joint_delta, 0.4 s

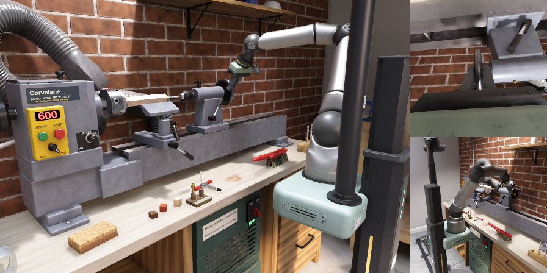R joints -93 -38 -79 106 -53 54 29, 553 -121 357, 54 -2 -84, 3 100 -1, 16. Torso joints 454. Base. Camera -320 955 451, 68 -70 -23, -72 -69 -1

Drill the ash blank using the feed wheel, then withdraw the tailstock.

R486513503508507494518484
